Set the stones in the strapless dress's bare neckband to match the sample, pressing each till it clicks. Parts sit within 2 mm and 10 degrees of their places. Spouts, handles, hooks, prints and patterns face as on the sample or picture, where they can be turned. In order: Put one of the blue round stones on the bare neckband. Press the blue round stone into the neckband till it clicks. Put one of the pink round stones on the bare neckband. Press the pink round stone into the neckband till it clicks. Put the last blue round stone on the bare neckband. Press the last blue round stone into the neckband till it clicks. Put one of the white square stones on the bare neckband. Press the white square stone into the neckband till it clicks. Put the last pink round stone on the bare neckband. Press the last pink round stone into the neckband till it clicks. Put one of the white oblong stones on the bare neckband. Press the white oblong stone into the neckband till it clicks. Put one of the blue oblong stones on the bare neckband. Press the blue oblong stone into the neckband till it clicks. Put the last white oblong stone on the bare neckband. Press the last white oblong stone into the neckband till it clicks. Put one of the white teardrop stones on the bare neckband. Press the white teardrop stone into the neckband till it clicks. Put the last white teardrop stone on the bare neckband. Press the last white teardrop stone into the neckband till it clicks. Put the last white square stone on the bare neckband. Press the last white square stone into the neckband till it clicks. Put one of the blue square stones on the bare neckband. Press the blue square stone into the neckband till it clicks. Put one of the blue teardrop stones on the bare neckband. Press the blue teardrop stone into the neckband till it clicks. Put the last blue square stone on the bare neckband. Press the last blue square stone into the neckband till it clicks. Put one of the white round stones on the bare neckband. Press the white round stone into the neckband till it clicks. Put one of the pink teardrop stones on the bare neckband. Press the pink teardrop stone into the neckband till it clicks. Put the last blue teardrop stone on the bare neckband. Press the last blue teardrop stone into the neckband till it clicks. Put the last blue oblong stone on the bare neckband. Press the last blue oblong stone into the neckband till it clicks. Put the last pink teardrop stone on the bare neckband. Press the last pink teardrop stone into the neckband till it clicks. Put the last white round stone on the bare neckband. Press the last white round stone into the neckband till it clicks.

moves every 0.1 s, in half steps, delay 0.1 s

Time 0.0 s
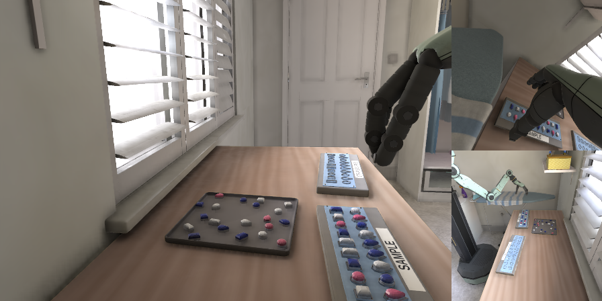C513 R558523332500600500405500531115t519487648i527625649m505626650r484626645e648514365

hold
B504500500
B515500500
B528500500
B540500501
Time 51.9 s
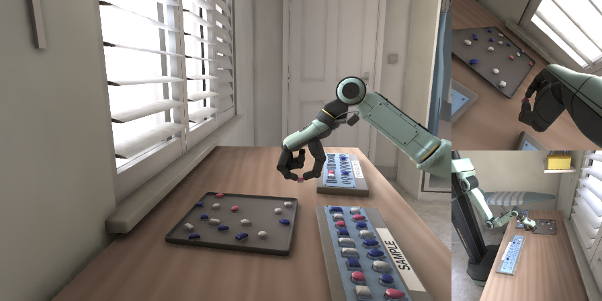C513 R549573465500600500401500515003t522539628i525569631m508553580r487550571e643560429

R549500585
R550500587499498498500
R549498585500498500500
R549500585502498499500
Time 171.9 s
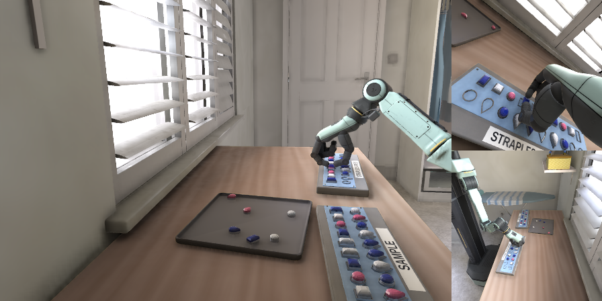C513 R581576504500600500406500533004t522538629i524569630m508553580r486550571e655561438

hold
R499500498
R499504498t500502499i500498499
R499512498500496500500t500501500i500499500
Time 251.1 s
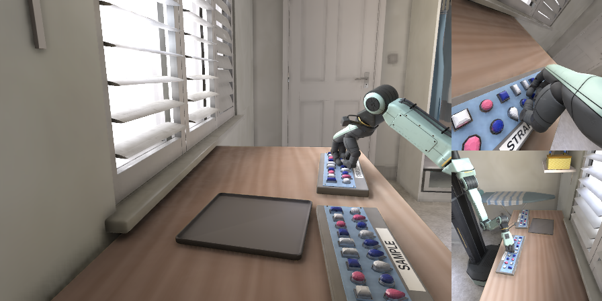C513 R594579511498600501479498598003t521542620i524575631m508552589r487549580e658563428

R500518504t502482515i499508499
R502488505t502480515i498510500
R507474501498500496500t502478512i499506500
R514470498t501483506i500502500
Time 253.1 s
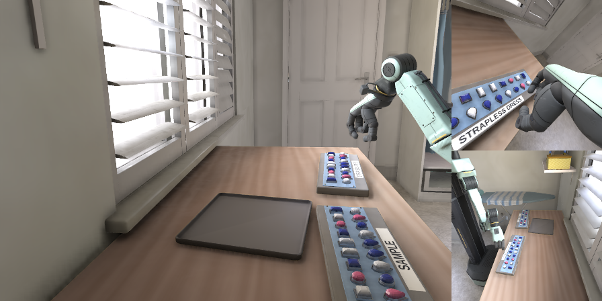C513 R610560522500600499479501598022t523527629i523586630m508552589r487549580e655560440

R492532580
R491534587
R493536587
R491536583
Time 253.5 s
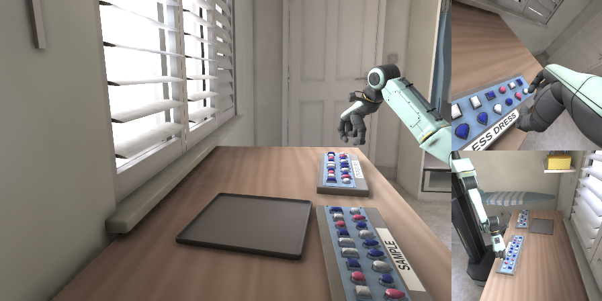C513 R608566538500600499479501598022t523527629i523586630m508552589r487549580e653558447

R491536578
R495526568
R496518554
R497516537
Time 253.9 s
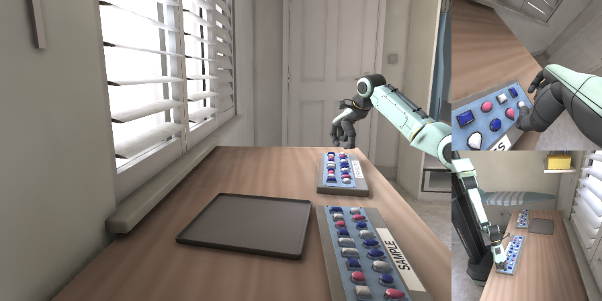C513 R606573555500600499479501598022t523527629i523586630m508552589r487549580e651553457

R496516521
R498510510
hold
hold
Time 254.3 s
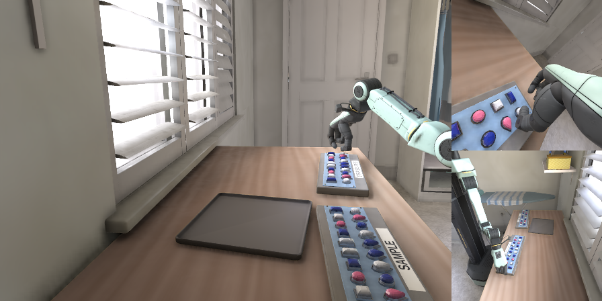C513 R606575558500600500479500598022t523527629i523586630m508552589r487549580e651552459

hold
R501522497
R500542496
R502550495
R502562495t500498503
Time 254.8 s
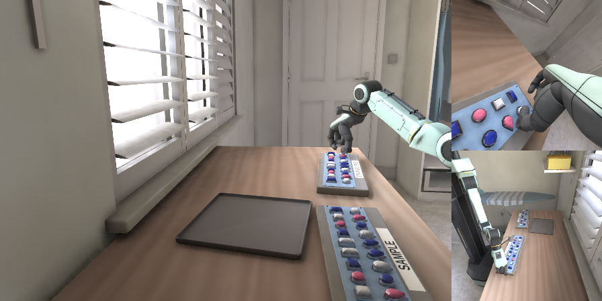C513 R606577558499600500479499598021t522529626i523586630m508552589r487549580e651553457

R501560497499502498500
R500558500t500495507
R501558502t501494508
Rt501493509
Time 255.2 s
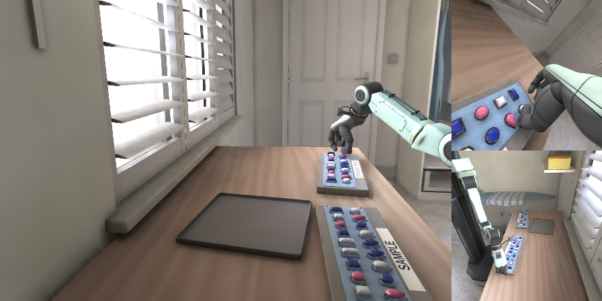C513 R606578557499600500480500598019t521531623i523586630m508552589r487549580e651553457

R503552501t501495507i500498500
R503522501t501496506
R502488499t501502504i501493498m500500498r500500498
R504470498t501509501i502488496m500500496r500500496
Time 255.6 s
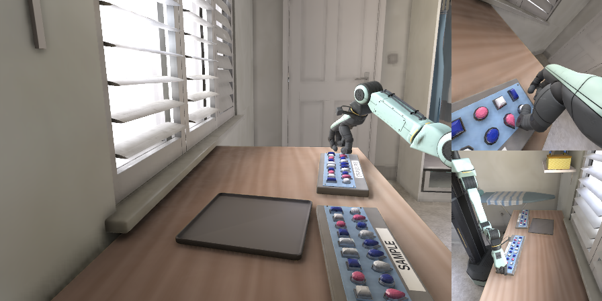C513 R606578557500600499480501598019t522530625i523585630m508552589r487549580e651553458

R511458495t501512497i502487495
R518448492t499496501i499505502m500500502r500500502
R521446493m500500503
R522446495
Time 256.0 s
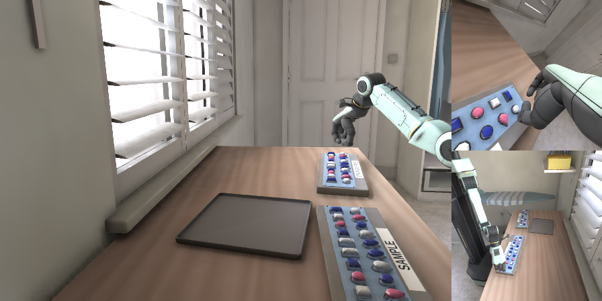C513 R609568556500600500480500598011t523535627i524577628m508552587r487549578e651552459

R521446493t500497501m500500501r500500501
R517458494
R509474496
R504488498
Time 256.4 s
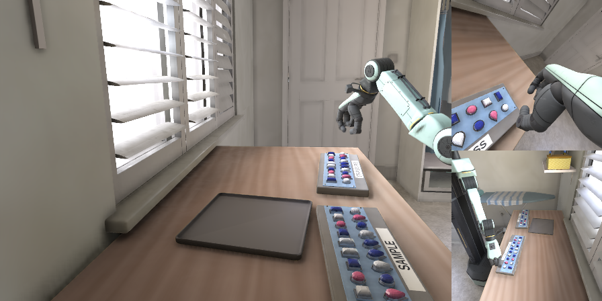C513 R613558555500600500480500598020t522529629i523584630m508552589r487549580e651551462

hold
hold
hold
R493502490500496500500
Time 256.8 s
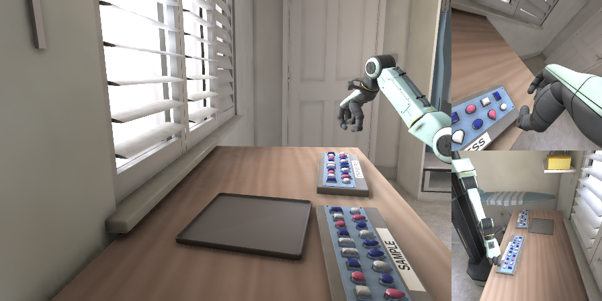C513 R613557555500600500480500598020t522529629i523584630m508552589r487549580e651550462

R485502476500492500500
R476502461500488500500
R466504445500484500500
R457506429500478500500
